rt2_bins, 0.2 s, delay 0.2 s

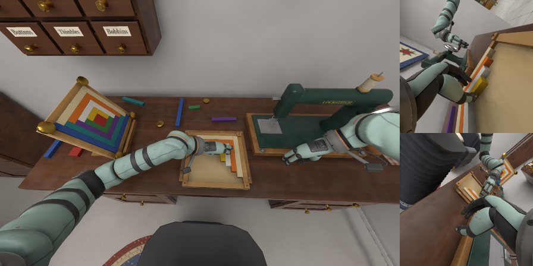R 400 -309 75, 0 0 -100, 0 100 0, 26, tips 13 20 104, 20 59 105, 6 59 105. L 448 -72 34, 30 -39 -87, -1 91 -41, 25, tips 12 -21 104, 20 -58 105, 5 -59 105. Base. Head 3 41. Camera 202 -3 513, 57 4 -82, 5 -100 -2

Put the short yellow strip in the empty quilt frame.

0 128 128 128 128 128 128 174 128 128 128 128 128 128 128 128 128 127 130 140 130 128 128 175 128 128 128 128 128 128 128 128 128 128 128 128 128 128
